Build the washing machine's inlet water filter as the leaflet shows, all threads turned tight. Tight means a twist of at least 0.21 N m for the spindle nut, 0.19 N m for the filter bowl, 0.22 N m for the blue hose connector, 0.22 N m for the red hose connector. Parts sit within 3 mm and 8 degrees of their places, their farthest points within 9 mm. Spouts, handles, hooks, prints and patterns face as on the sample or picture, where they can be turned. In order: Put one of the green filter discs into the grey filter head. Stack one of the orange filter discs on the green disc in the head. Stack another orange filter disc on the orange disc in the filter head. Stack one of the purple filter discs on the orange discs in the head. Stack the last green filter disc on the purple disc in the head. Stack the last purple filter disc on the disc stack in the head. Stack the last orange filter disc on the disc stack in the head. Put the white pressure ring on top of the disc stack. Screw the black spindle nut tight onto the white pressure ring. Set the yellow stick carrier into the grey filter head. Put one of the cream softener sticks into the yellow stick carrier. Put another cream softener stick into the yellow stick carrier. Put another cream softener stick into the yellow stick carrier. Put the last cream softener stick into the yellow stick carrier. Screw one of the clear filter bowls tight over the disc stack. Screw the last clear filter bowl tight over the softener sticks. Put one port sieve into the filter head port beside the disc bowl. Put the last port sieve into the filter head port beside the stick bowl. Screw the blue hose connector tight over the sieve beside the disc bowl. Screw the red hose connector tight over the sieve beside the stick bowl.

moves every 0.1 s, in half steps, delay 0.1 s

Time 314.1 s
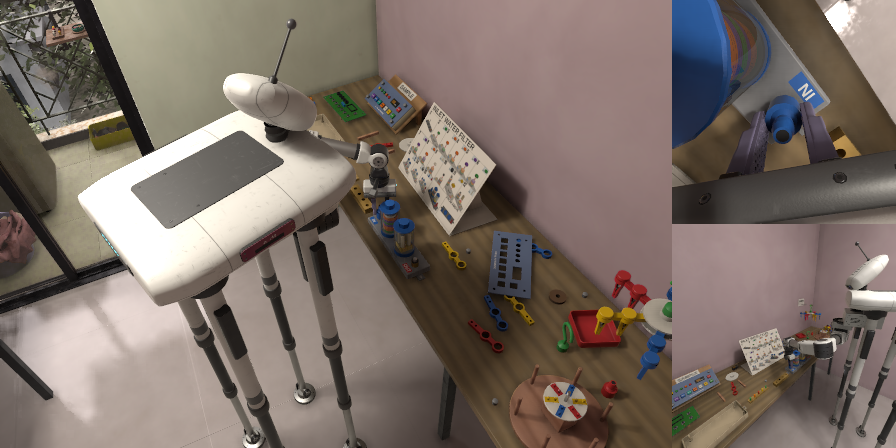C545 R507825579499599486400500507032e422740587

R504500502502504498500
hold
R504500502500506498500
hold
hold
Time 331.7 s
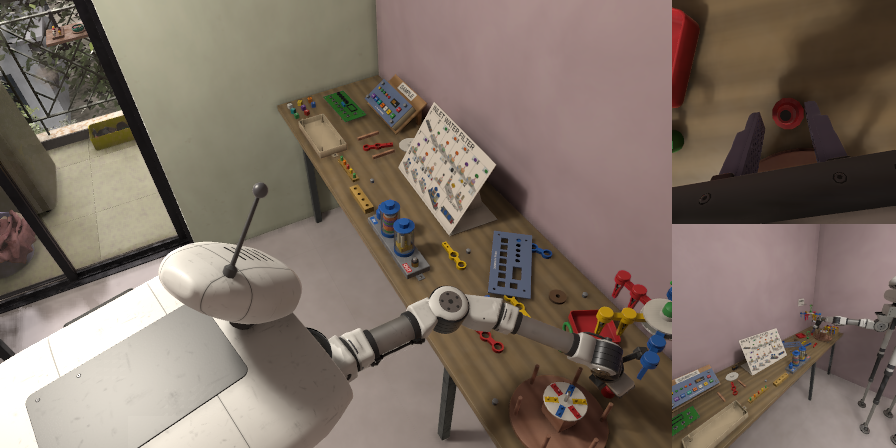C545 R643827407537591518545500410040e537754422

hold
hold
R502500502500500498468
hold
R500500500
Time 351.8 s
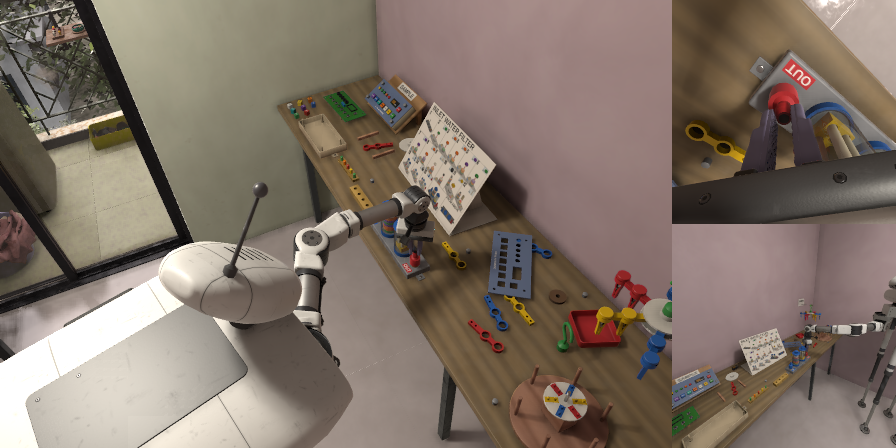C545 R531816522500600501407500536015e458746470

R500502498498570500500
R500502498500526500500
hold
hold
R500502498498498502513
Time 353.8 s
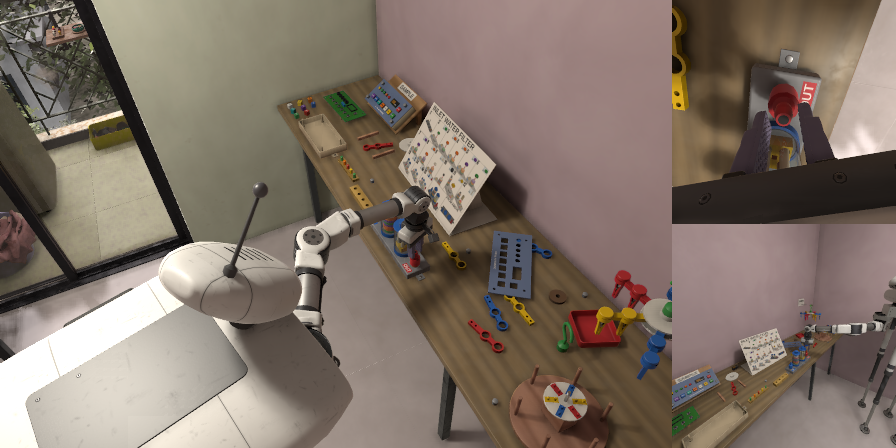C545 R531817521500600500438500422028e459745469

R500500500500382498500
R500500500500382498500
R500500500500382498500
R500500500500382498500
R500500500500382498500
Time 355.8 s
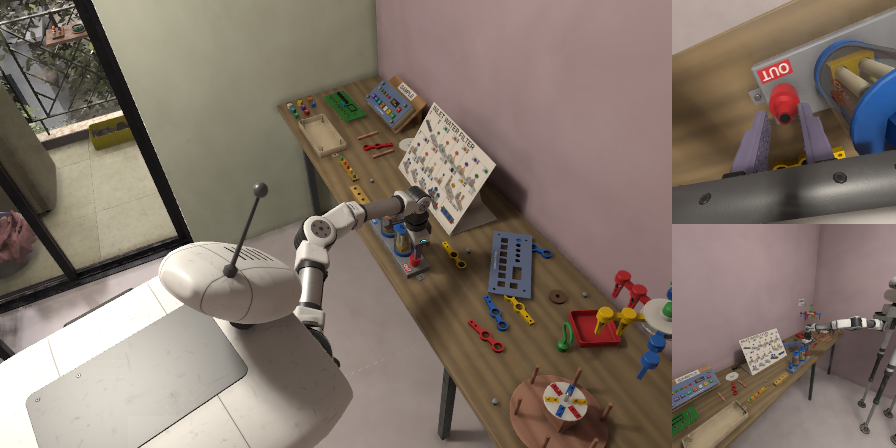C545 R531817521500600500474500597028e462734468

hold
hold
hold
hold
R500500500500526500500
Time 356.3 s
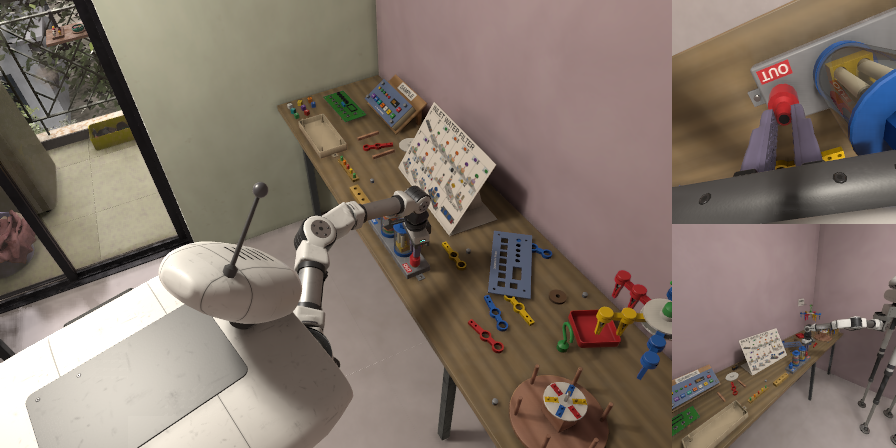C545 R531817522500600500475500597015e462734468

R500500500500572500500
R500500500500606502500
R500500498500616502500
R500500498500618502500
R500500498500618502500
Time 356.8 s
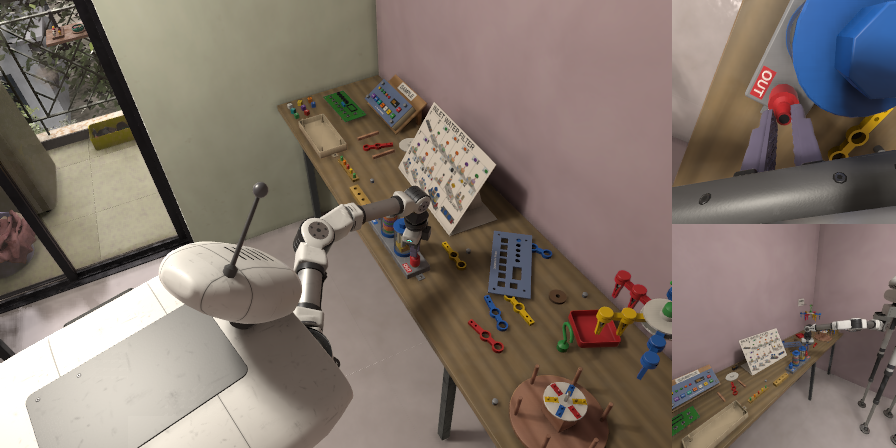C545 R531817522500600501551499586015e461736469

R500502498498618502500
R500502498498618502500
R500502498500618502500
R500502498500618502500
R500502498500618502500
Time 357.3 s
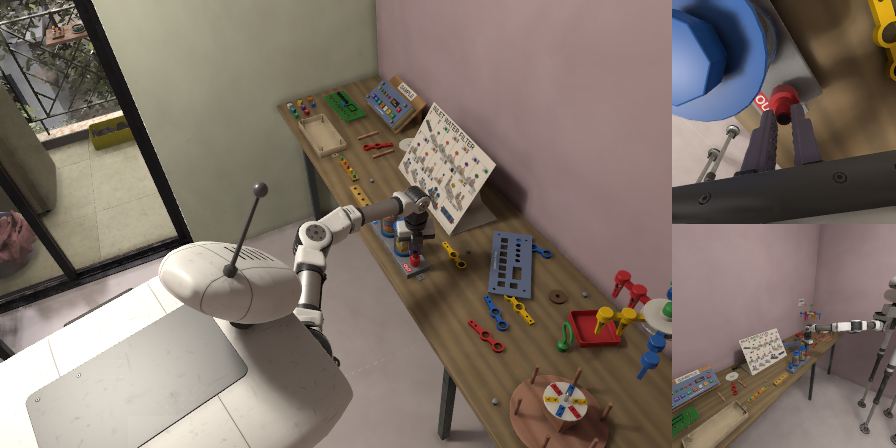C545 R531817522500600501600500492015e460740469

R500502498498618502500
R500502498498618502500
R500502498500618502500
R500502498500618502500
R500502498500618502500
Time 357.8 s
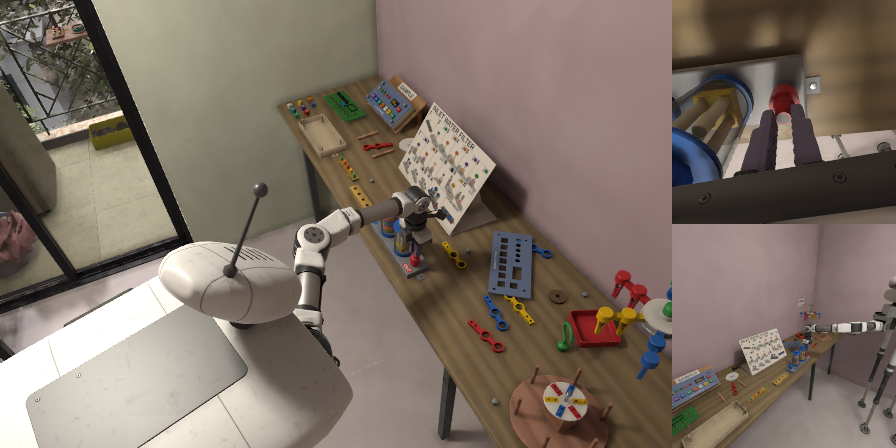C545 R531817522500600501538500407015e459742469

R500502498500618502500
R500502498500620502500
R500502498500620504500
R500502498500618504500
R500502498498618502500
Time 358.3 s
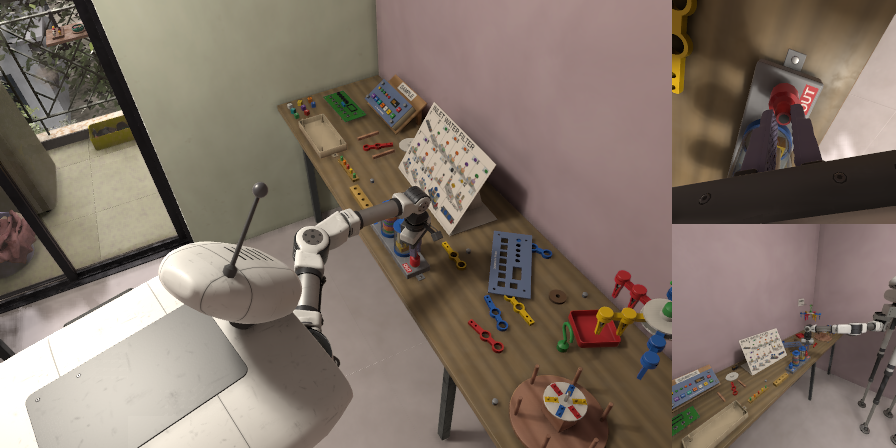C545 R531817522500600501433501425015e458744469

R500502498498618502500
R500502500500618502500
R500502500500618502500
R500502498500618502500
R500502498500618502500
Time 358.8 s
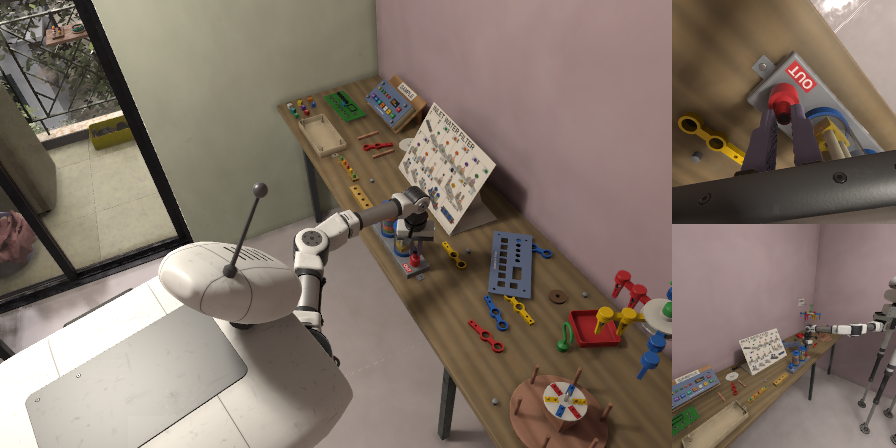C545 R531817522501600500403500526015e458746469

R500502498500592502500
R500502498500544502500
hold
hold
R500502498498500500513
hold
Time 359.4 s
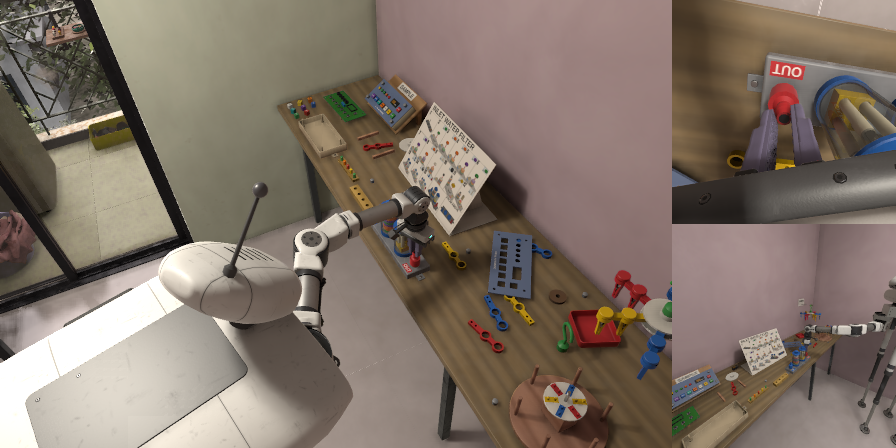C545 R531817522500600501430500571015e458747470

hold
hold
R500502500
hold
R500500502500492500500
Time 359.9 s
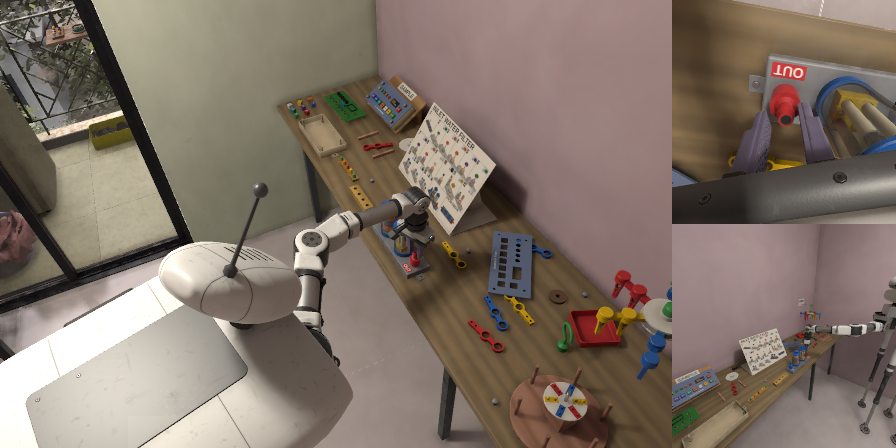C545 R531817521500600500430500571028e458747470

R500500500500450500500
R500500500500406500500
R500500500500386500500
R500498500500382498500
R502498500500382498500
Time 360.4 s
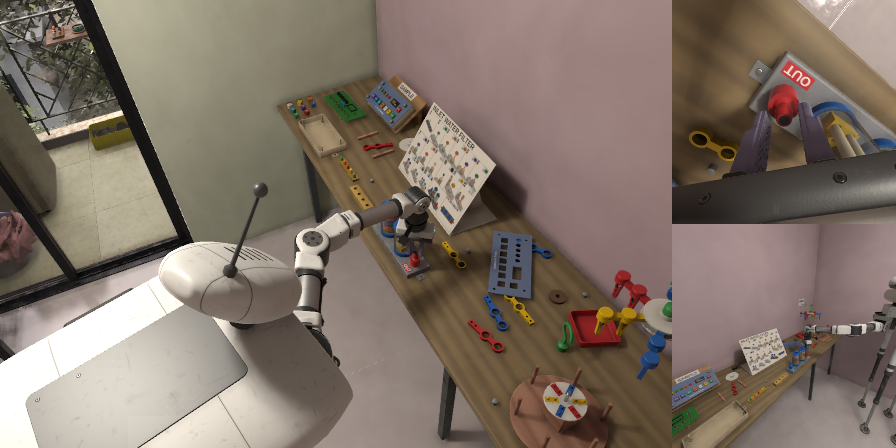C545 R531817521500600500402500521028e459746470

R500500500500382498500
R500502500500382498500
R500500500500382498500
R500500500500382498500
R500500500500382498500
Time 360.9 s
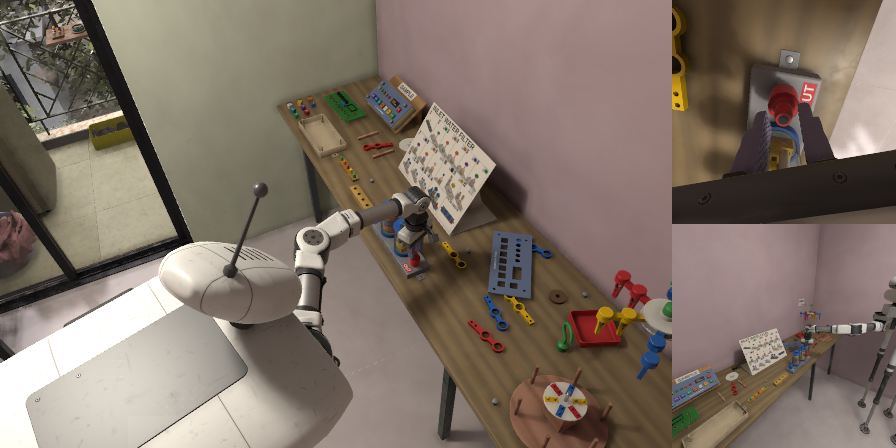C545 R531817521500600500438500422028e459745469

R500500500500382500500
R500500500500382500500
R500500500500382498500
R500500500500382498500
R500500500500382498500
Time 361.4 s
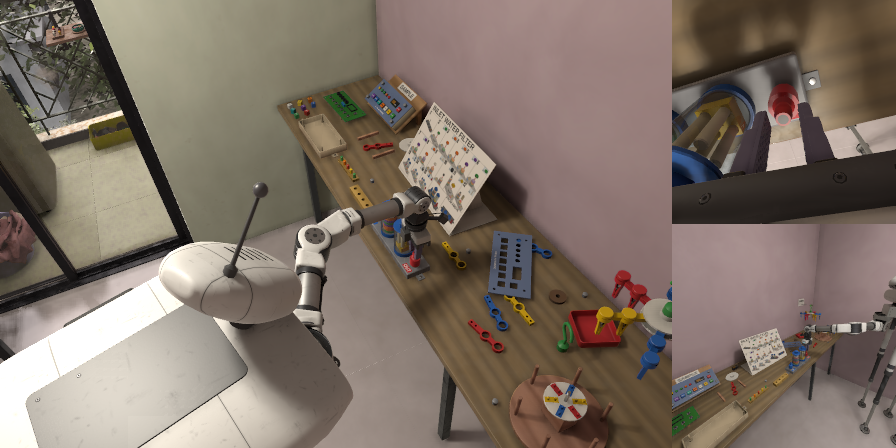C545 R531817521500600500543500409028e459743469

R500500500500382498500
R500498500500382498500
R500498500500382500500
R500500500500382500500
R500500500500382498500
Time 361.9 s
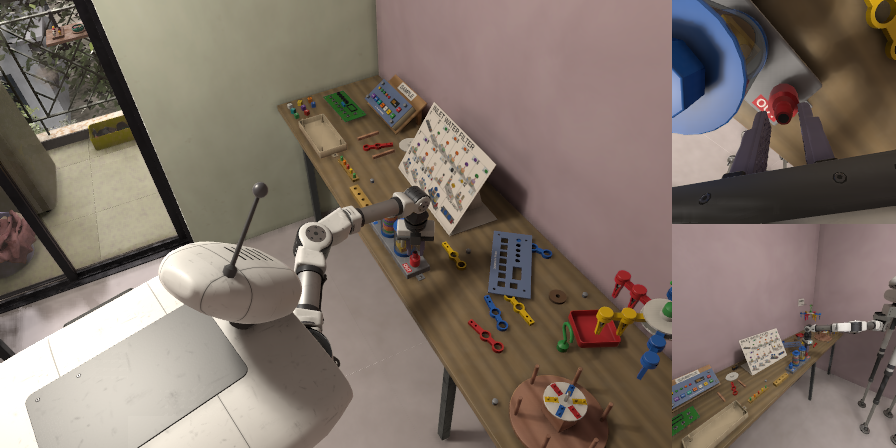C545 R531817521500600500600500498028e460740469

R500500500500382498500
R500500500500382498500
R500500500500382500500
R500500500500382500500
R500500500502382498500
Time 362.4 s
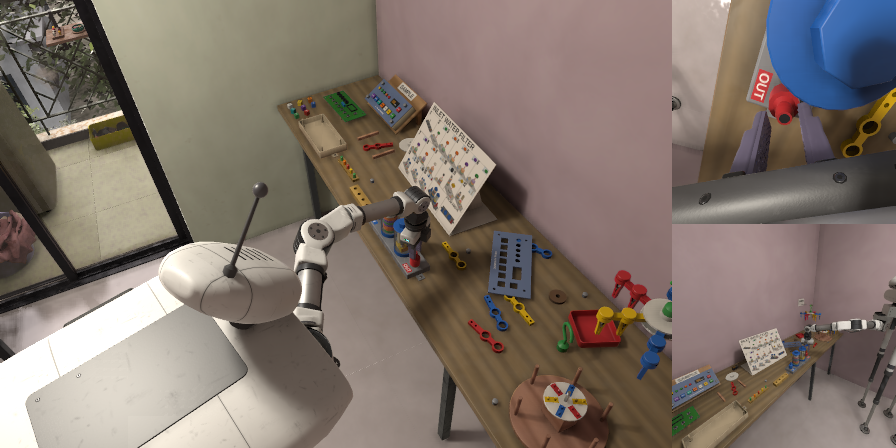C545 R531817521500600500546500589028e461737469

R500500500500390498500
R500500500500432498500
R500500500500476500480
hold
hold
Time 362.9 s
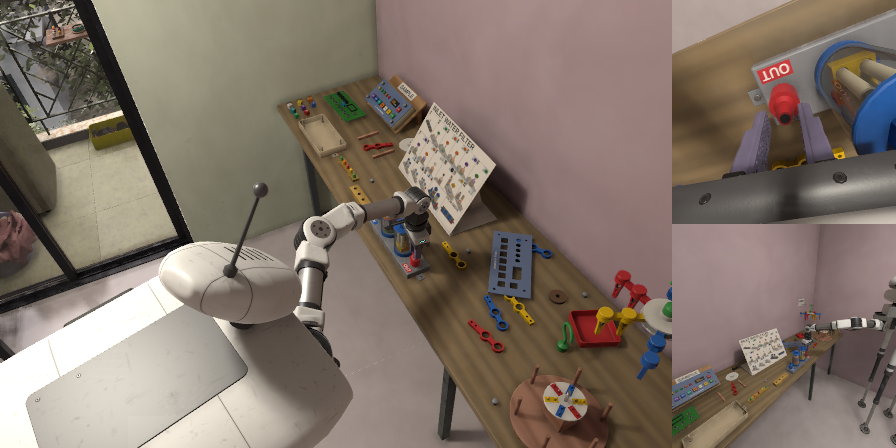C545 R531817521500600500474500596028e462734468

hold
hold
hold
R502500500500508500500
R502500500500548500500
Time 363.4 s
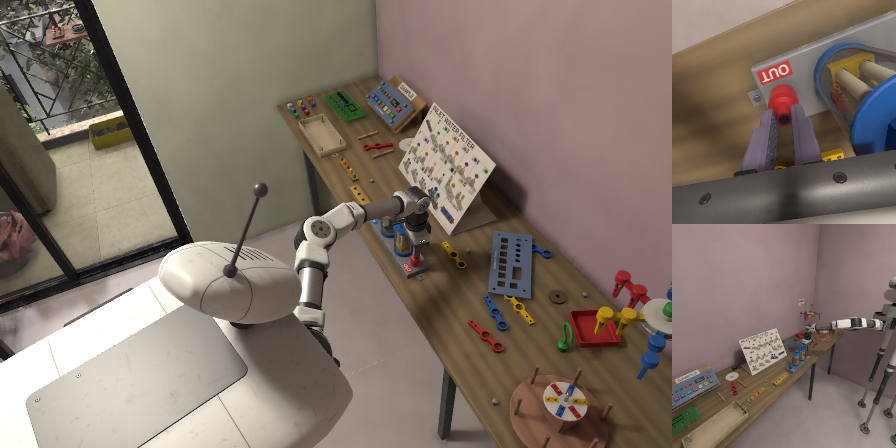C545 R531817522500600500474500597015e462735468

R502500500500590500500
R502500500500610502500
R500500498500614502500
R500500498500614500500
R500502498498614500500
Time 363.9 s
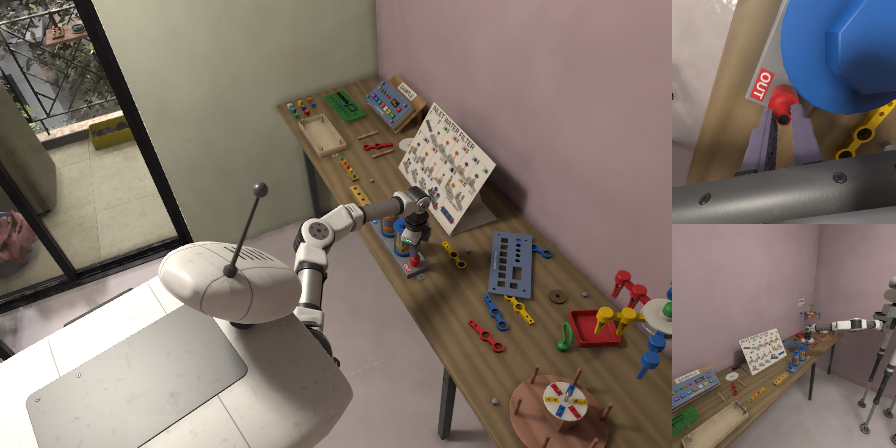C545 R531817522500600501558500582015e461737469

R500502498498614502500
R500502498500616502500
R500502498500616502500
R500502498500614502500
R500502498498614502500
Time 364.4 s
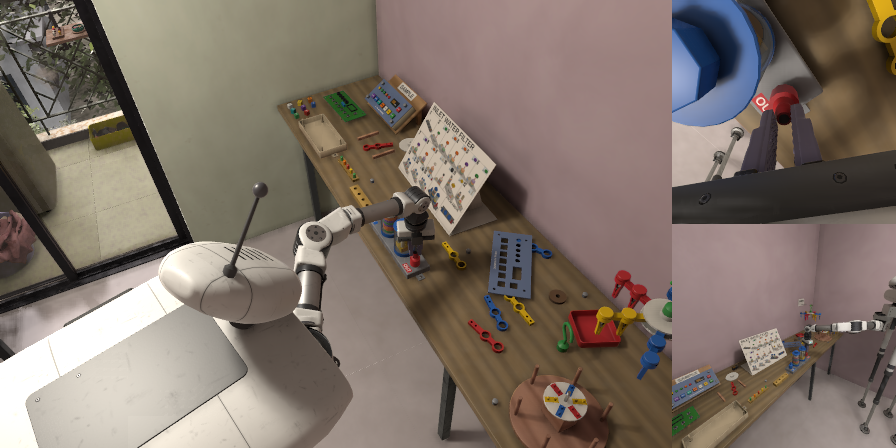C545 R531817522500600501599500488015e460740469

R500502498498614502500
R500502498500614502500
R500502498500614502500
R500502498500614502500
R500502498498614502500
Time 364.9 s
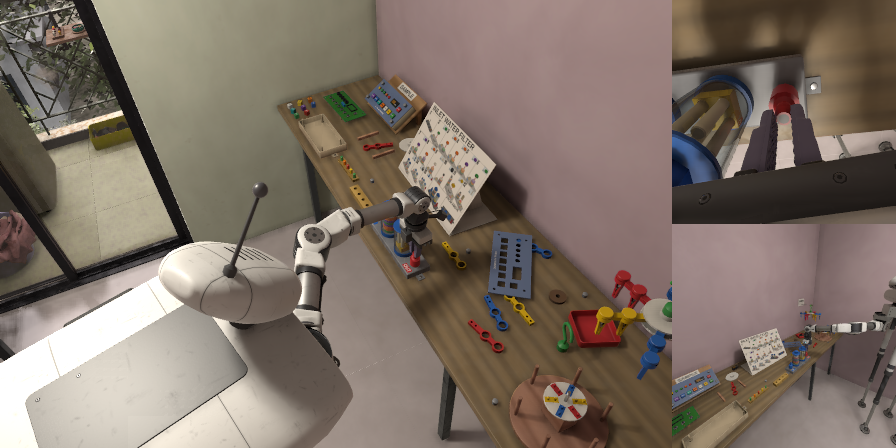C545 R531817522500600501537501407015e459742469

R500502498498614502500
R500502498500616502500
R500502498500616502500
R500502498500606502500
R500502500498566502500
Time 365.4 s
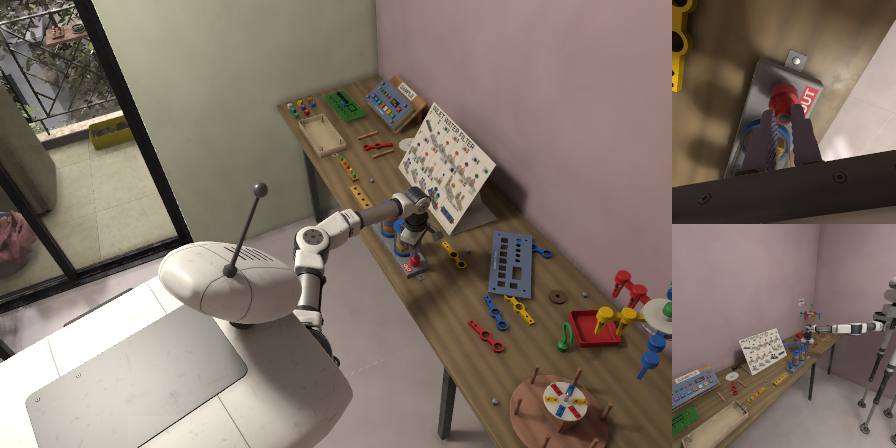C545 R531817522500600501436501423015e458745469

R500502500498524500500
R500504500500504500500
hold
R500504498500500500530
hold
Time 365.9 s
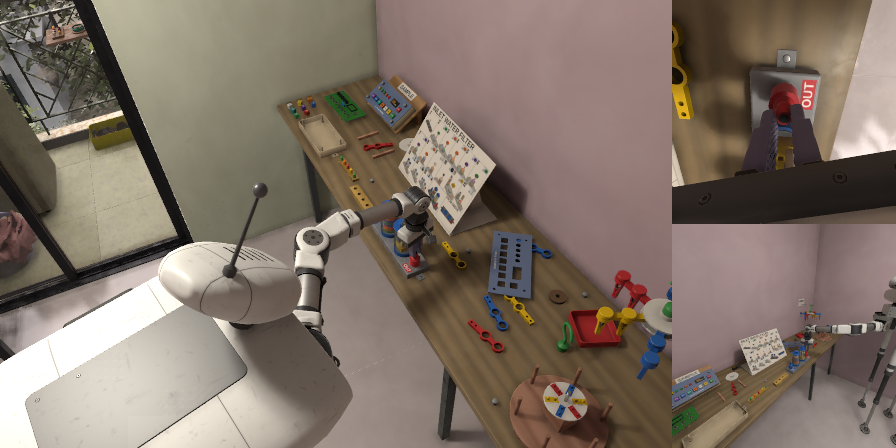C545 R531817522500600500422500437014e459745469

hold
R500502500
hold
hold
R500500500502498502500
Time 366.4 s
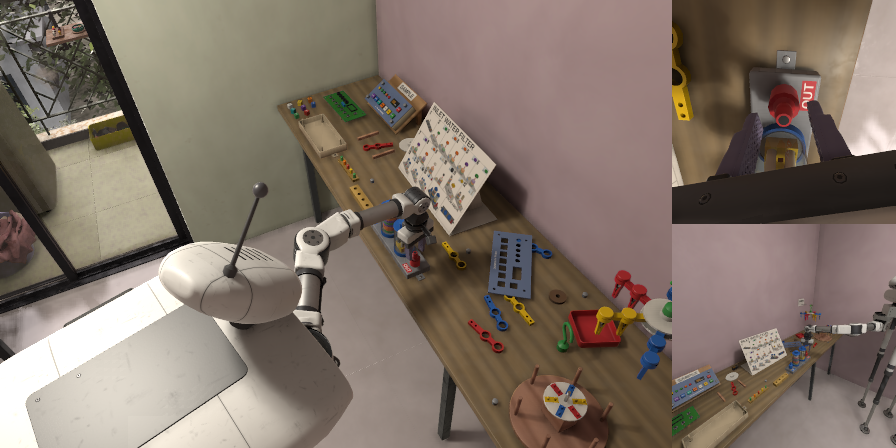C545 R531817521500600500422500437045e458745469

R500506502508488508500
R500510502516478516500
R502516500523470523500
R502522500525468525500
R500528500516476518500
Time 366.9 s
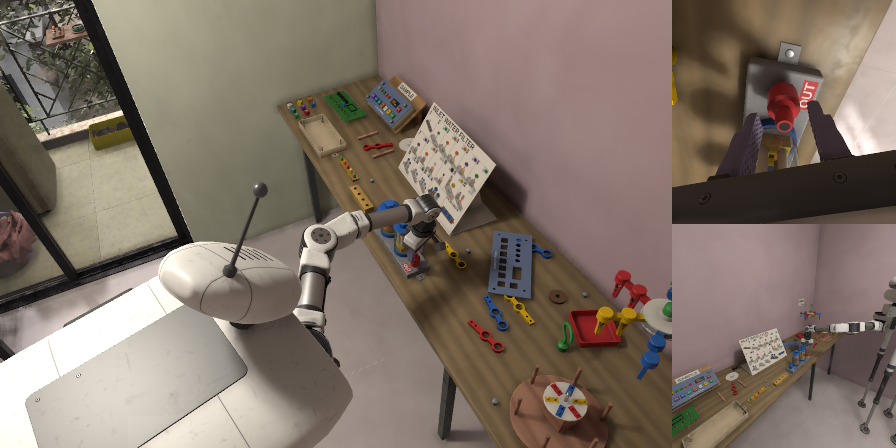C545 R532820521486598512435500424045e463743469

R498530500508488510500
R498520500
R500508498500498500478
hold
R500500500500500500500
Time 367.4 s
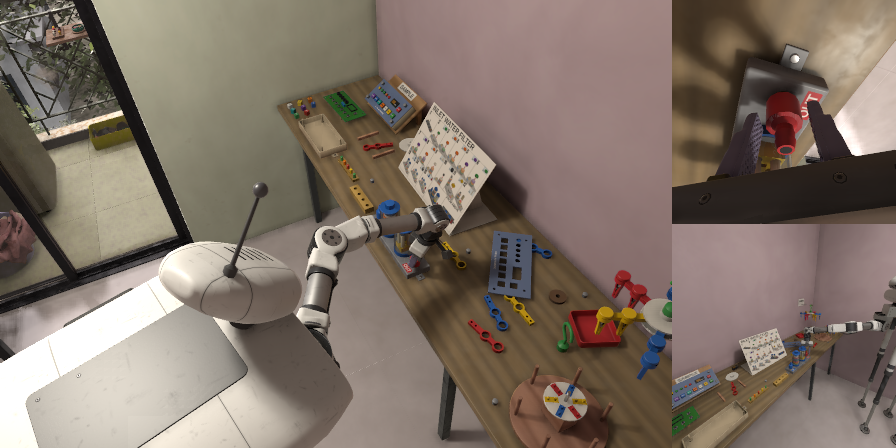C545 R531825521478596516442500418042e469744469

hold
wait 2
R500500500500502500500
R500500500500514500500
R500500500500528502500
R500500500500532502500
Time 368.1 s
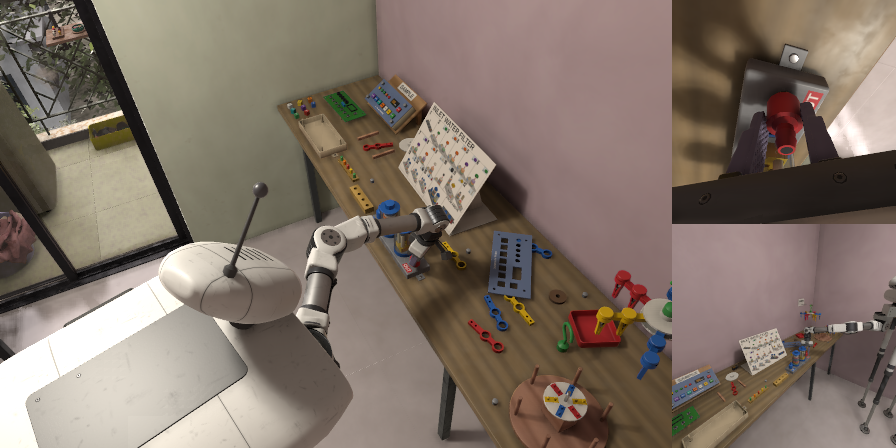C545 R531825522479596518437500423032e468744469

R500500500500532500500
R500500500500522500500
hold
hold
R500500500500516500500
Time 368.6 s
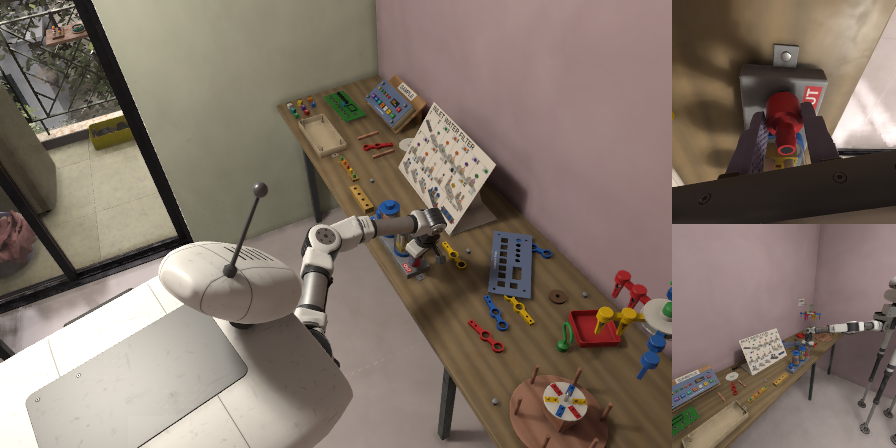C545 R531825522482596521424500435032e465743469

R500500500500528500500
R500500500500534500500
R502500498500534502500
R500500500500534502500
R500500500500530500500
